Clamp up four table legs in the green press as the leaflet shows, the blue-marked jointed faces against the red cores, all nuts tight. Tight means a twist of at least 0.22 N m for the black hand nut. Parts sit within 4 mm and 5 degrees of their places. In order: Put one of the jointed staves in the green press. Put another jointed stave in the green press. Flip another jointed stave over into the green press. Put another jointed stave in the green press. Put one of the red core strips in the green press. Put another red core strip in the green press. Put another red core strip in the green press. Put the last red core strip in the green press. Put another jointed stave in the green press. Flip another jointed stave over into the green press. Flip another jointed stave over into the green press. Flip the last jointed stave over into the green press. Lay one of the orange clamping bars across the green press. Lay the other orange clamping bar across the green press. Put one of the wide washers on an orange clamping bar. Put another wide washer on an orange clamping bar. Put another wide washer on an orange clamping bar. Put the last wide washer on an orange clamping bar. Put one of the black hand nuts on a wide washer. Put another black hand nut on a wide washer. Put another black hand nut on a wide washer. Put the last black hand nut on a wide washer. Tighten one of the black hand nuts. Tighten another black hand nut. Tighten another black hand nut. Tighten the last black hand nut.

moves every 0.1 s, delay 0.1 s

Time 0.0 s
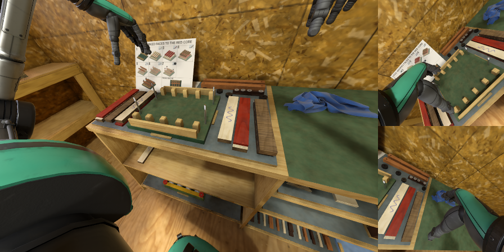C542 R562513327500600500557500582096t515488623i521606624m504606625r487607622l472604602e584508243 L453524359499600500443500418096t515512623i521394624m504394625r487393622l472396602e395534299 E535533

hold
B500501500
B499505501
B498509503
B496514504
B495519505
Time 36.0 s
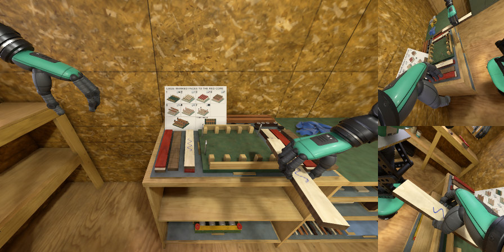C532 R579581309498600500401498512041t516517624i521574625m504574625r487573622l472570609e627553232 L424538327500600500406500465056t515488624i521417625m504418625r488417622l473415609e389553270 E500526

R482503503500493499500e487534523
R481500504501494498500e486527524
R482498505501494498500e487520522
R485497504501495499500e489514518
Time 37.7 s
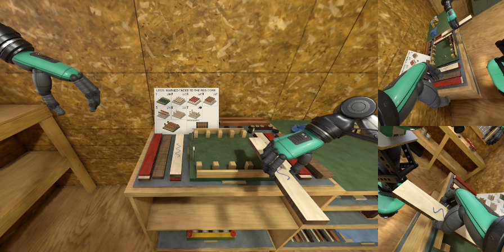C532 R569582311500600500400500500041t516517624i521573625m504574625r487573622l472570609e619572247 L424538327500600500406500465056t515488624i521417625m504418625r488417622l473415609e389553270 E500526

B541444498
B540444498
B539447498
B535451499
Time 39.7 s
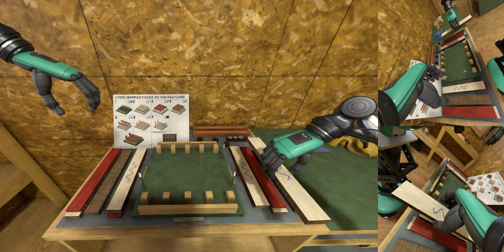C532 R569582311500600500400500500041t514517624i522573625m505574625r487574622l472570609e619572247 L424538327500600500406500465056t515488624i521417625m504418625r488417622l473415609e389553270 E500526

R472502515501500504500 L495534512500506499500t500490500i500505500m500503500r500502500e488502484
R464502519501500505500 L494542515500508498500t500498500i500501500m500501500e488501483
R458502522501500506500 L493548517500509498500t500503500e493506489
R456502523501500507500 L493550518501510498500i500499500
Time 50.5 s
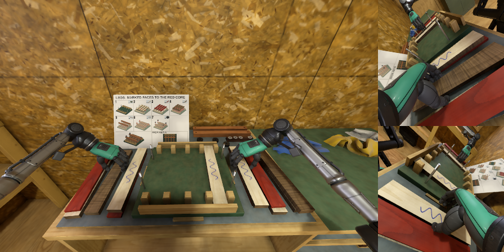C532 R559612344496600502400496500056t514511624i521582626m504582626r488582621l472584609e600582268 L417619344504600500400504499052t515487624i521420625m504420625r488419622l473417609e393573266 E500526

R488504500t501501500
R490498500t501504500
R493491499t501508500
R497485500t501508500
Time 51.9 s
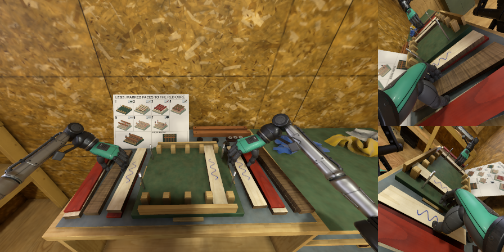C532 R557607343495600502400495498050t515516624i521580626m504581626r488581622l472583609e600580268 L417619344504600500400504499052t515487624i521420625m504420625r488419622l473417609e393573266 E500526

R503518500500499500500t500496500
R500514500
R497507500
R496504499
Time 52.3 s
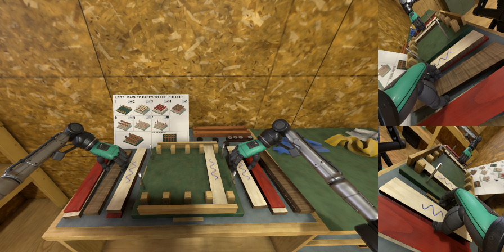C532 R559614344495600501400495496051t515514624i521580626m504580626r488580622l472583609e600582267 L417619344504600500400504499052t515487624i521420625m504420625r488419622l473417609e392573266 E500526

R496504499
R498505499
R499504500
hold
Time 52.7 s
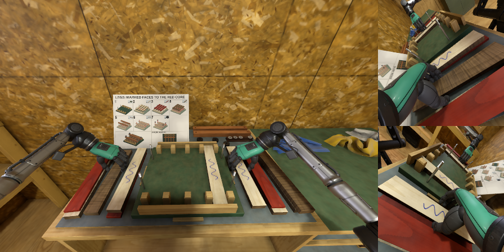C532 R558616343495600501400495497053t515512624i521580626m504580626r488580622l472583609e599583267 L417619344504600500400504499052t515487624i521420625m504420625r488419622l473417609e392573266 E500526

R500500500t500502501
hold
Rt500501500i500497500m500497500r500497500l500498500
Ri500495500m500495500r500495500l500496500
Ri500495500m500495500r500495500l500496500
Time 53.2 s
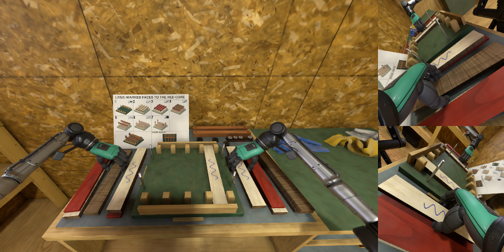C532 R558616343495600501400495497051t515512625i521579626m504578626r488579622l472582609e599583267 L417619344504600500400504499052t515487624i521420625m504420625r488419622l473417609e392573266 E500526

Ri500494500m500495500r500495500l500496500
Ri500494500m500495500r500494500l500496500
Rt500500499i500494500m500494500r500494500l500496500
Rt500509499i500496499m500498499r500494500l500494500
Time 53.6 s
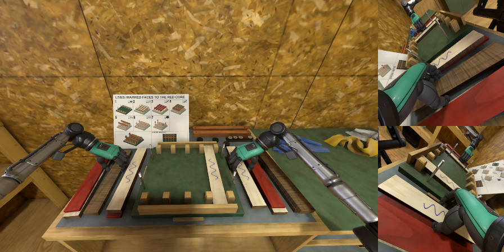C532 R558616343495600501400495497046t515512625i521572626m504572626r488572622l472576609e599583267 L417619344504600500400504499052t515487624i521420625m504420625r488419622l473417609e392573266 E500526

Rt502527495i500489497m500496498r500497499l500493500
Rt503543488i500482494m500492496r500494498
Rt504546485i499479493m500489496r500493498
R500498500i499476492m500487496r500493498l501499500
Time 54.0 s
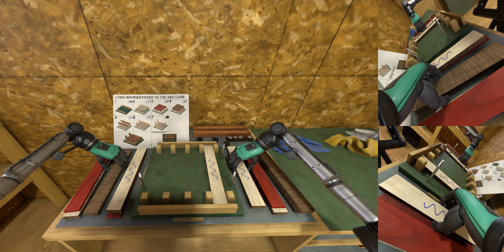C532 R558616343495600501400495496042t516515624i521571625m504572625r488571622l472569609e599583267 L417619344504600500400504499052t515487624i521420625m504420625r488419622l473417609e392573266 E500526

R500490500t503545485l501498500
R500479500i500475492
R500465500
R499455500
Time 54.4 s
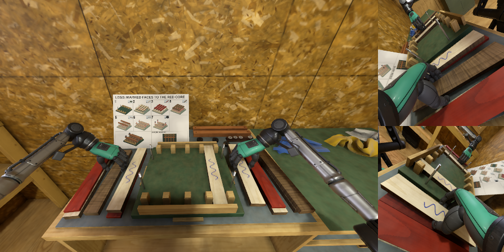C532 R558611343495600501400495497041t516515624i520571625m504571625r487571622l473567609e600582268 L417619344504600500400504499052t515487624i521420625m504420625r488419622l473417609e392573265 E500526

R493450499
R485451499500500501500
R472460498500500503500
R461471498500501504500
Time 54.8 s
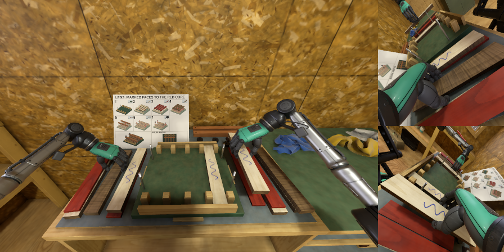C532 R554592343494600502400494497041t516515624i521571625m504571625r487571622l473567609e599577272 L417619344504600500400504499052t515487624i521420625m504420625r488419622l473417609e392573266 E500526

R453484498500501505500
R449492498500501505500t501545484
R448498497500501505500e482507508
R447500497501500506500e482507507
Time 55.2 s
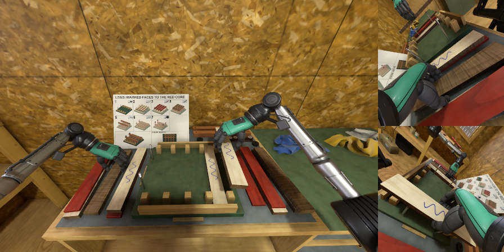C532 R534586343488599502401488498041t516515624i521571625m504571625r487571622l473567609e593577277 L417619344504600500400504499052t515487624i521420625m504420625r488419622l473417609e392573265 E500526

R448501497501500506500
R450504498500501506500
R460515498500501504500
R471525498501501503500
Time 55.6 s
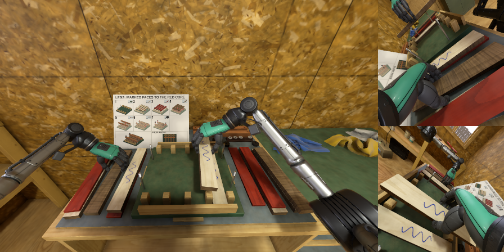C532 R513587342480598502402480498041t516515624i521571625m504571625r487571622l473567609e585580280 L417619344504600500400504499052t515487624i521420625m504420625r488419622l473417609e393573266 E500526

R485526499t500545484
R495519500
R500509500500500501500
hold
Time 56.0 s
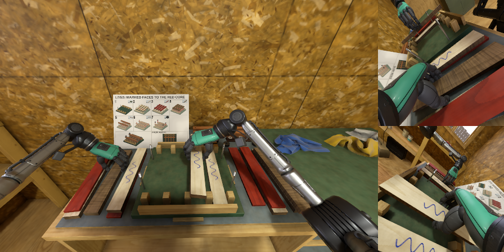C532 R507597342479598503402479499041t515515624i521571625m504571625r487571622l473567609e581585278 L417619344504600500400504499052t515487624i521420625m504420625r488419622l473417609e392573265 E500526

hold
R500499499
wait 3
R500505500499498499500
R499510500498497498500
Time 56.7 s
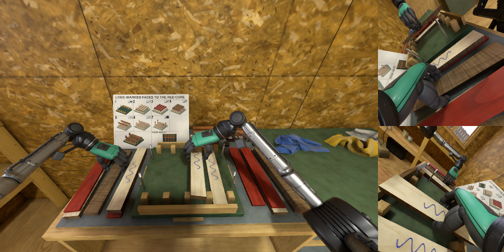C532 R507597341478598503402478499041t515515624i521571625m504571625r487571622l473567609e581586278 L417619344504600500400504499052t515487624i521420625m504420625r488419622l473417609e392573265 E500526

R499512499
R500510500
R503506500
R505501500501500499500
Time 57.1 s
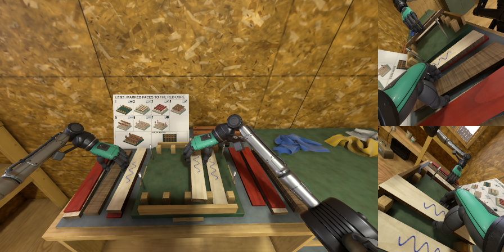C532 R507602341480598500402480497041t515515624i521571625m504571625r487571622l473567609e580586278 L417619344504600500400504499052t515487624i521420625m504420625r488419622l473417609e393573265 E500526

R502502499502500493500
R498505499503500487500
R497506497503501487500
R497506496503501491500
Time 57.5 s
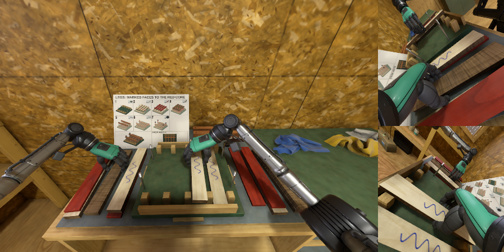C532 R508604341493600503400493497041t515515624i521572625m504572625r487572622l473567609e580585279 L417619344504600500400504499052t515486624i521420625m504420625r488419622l473417609e393573266 E500526

R498508497502500495500
R499509498
R499512499499500500500
R500514500498500500500
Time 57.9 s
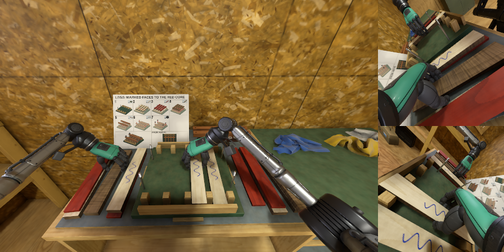C532 R507607341497600505400497497041t514515624i521571625m504572625r487572622l473567609e580585279 L417619344504600500400504499052t515486624i521420625m504420625r488419622l473417609e392573265 E500526

R500513500497499500500
R500510500497499500500
R500505500498500500500
R500502500
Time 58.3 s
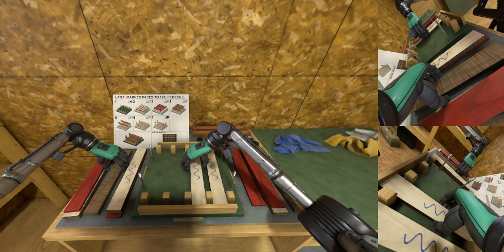C532 R507613341497600501400497496041t514515624i521572625m504572625r487571622l473567609e579586279 L417619344504600500400504499052t515486624i521420625m504420625r488419622l473417609e392573265 E500526

hold
hold
Rt500524495i500487497m501493498r501496499 Lt500495500i500505500m500505500r500505500l500505500
Rt500501500i500499500m500499500r500499500
Rt500499500i500501500m500501500r500501500l500501500 Li500499500m500502500r500505500l500505500
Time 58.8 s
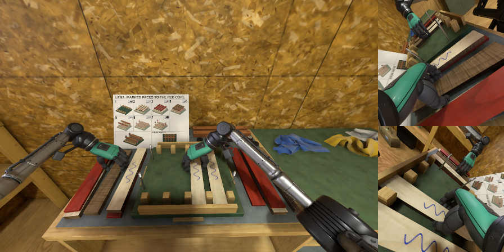C532 R507613341497600501400497497042t515514624i521572625m504572625r488572622l473567609e578586279 L417619344504600500400504499047t515484624i521422625m504422625r488422622l473420609e392573266 E500526

Rt500499500i500502500m500502500r500502500l500502500 Lt501494500i500503500m500502500r500506500l500505500
Rt500499500i500502500m500502500r500503500l500503500 Lt502477495i500512498m500506498r500503499
Rt500499500i500503500m500503500r500503500l500504500 Lt504462488i499521495m500511497r500505499
Rt500495500i500508500m500508500r500508500l500512500 Lt504458485i499522495m500512497r500506499
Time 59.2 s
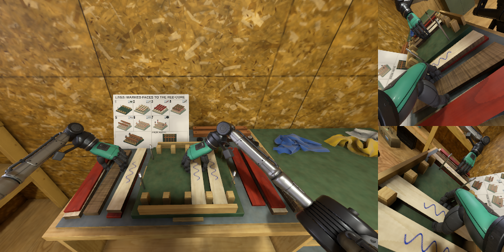C532 R507613341497600500400497497048t515511624i521574625m504574625r487574622l473570609e578586279 L417619344504600500400504499043t515482624i521424625m504424625r487424622l472426609e392573266 E500526

Rt500498500i500507500 Lt504458484i499524494m500514496l500501500
Rt500501500i500504500r500505500l500509500 Ll500502500
Rl500505500 Lr501507499l500502500
R500494500 L500494500
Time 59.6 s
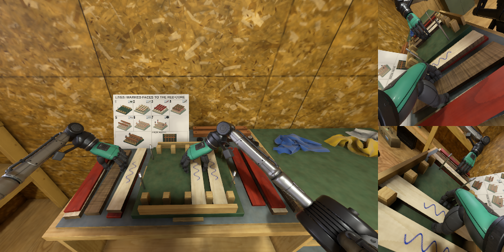C532 R507613341497600500400497497056t515510624i521581625m504582625r487582622l473582610e578586279 L417619344504600500400504500042t515480624i520424625m504424625r487424622l472427609e393573266 E500526

R500485500t500501500 L500483500
R501471499t500501500 L500468500
R501458499 L501454500
R502451499500500504500 L504446499500500498500
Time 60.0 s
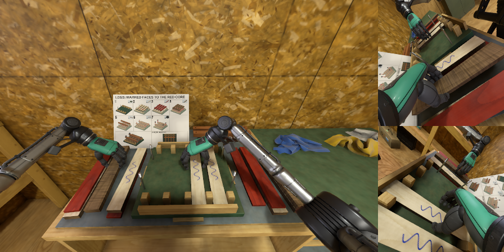C532 R507605341497600500400497497055t515511624i521581625m504582625r487582622l473584610e579584280 L417611344504600500400504499042t516480624i520424625m503424625r488425622l472428609e392571266 E500526

R503449497500500509500 L509444498500500494500t501459484
R504455495499500514500 L517447497499500490500e499488505
R505463494499500517500 L524452497499500486500
R505472494499500519500 L530460497500500482500
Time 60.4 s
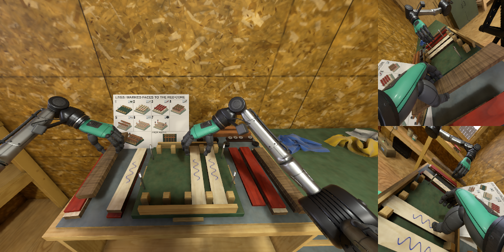C532 R508585339483598500402483497055t515512624i521581625m504582625r487582622l473584610e580580282 L422589344514599500401514499042t516481624i520424625m503424625r488425622l472428609e391566268 E500526

R505477494499500520500 L532469496500500480500
R505480494499500519500 L533475496500500480500
R505481494499500519500 L533478496500500480500
R505482494499500519500 L533479496500500480500
